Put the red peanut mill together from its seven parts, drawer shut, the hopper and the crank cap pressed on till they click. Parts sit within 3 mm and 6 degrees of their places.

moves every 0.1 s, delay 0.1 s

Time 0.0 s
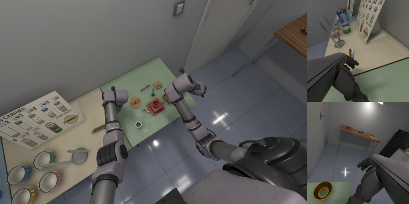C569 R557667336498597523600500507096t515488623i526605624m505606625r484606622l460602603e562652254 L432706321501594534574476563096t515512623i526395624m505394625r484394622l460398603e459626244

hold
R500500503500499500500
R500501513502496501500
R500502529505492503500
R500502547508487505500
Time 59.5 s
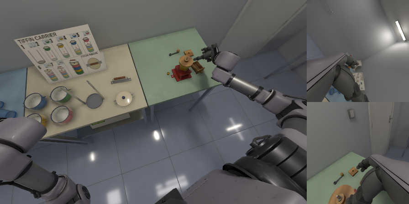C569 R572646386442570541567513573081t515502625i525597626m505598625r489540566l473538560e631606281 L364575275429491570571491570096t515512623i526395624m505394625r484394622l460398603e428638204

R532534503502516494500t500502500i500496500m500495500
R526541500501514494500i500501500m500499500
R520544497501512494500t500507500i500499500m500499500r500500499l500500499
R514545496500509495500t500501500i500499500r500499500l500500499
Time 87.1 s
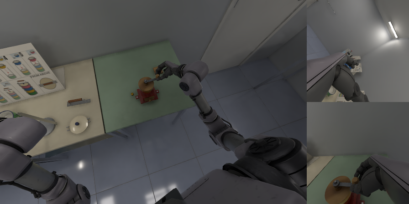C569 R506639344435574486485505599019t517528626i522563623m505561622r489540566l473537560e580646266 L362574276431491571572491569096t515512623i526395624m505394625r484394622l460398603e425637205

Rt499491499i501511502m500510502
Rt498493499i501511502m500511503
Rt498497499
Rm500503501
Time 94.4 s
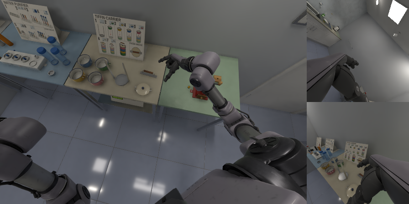C569 R512632342435575486485505599071t515488623i526605624m505543575r489540566l473537560e595640273 L362577273430491571572491569096t515512623i526395624m505394625r484394622l460398603e425640202

R518519520500514495500t500512501i499487501
R524527527499520493500t500511500i499489500
R528530529499523492500t500511500i499489500
R529533528499524492500t500511500i499489500
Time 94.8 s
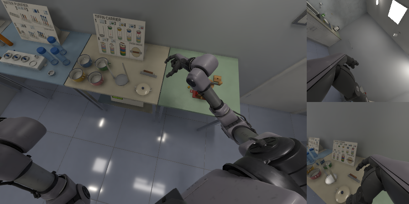C569 R520640351439579499507507600049t515503624i524589626m505543574r489540566l473537560e592642270 L362577273430491571572491569096t515512623i526395624m505394625r484394622l460398603e425640202

R529533525498525492500t500512500i499489500
R528533522497525492500t500512500i499489500
R527532519497524492500t500510500i499489500
R527534516496525492500t500508500i500495500
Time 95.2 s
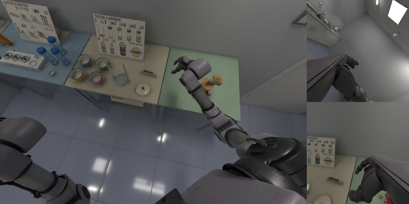C569 R532654362450585515540508591028t515517624i523575626m505543574r489540566l473537560e584646267 L362577273430491571572491569096t515512623i526395624m505394625r484394622l460398603e425640202

R527534513495525492500t500507500i500495500
R526533511495525492500t500500499i500495499l500500499
R526532510495524492500t500498500i500499500
R526533510494525493500t500501500i500499500
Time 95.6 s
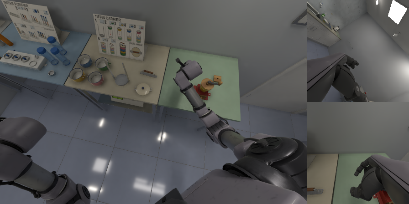C569 R544668367466591523570508571018t515522624i522568625m505543574r489540566l473537560e576648267 L362577273430491571572491569096t515512623i526395624m505394625r484394622l460398603e425640202

R525533509494525493500t500504500i500497500
R524532508494524493500t501512498i499489497m500500497r500500497l500500498
R525533505494524494500t500501500i500499500m500501500r500500499l500500501
R525533501494525495500t499499501i500503501m500500501r500500501l500500501
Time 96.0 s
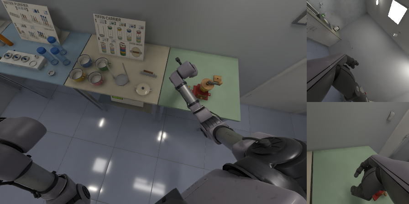C569 R555681371482596524590506543009t516528623i522562624m505543573r489540565l473537558e569647271 L362577273430491571572491569096t515512623i526395624m505394625r484394622l460398603e425640202

R524533497493525496500t499496501r500500502
R523532492492524497500r500500501
R523532489492524497500
R522531487492523498500
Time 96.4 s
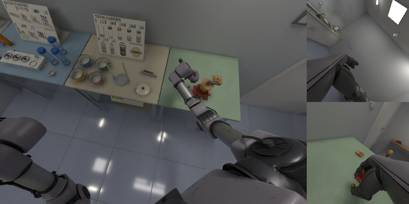C569 R565695369494598517600504509015t515525624i522567626m505543575r489540566l473537560e564645278 L362577273430491571572491569096t515512623i526395624m505394625r484394622l460398603e425640202

R518529488493519499500
R513527492495513499500
R507522496498507499500
R502514499499503500500
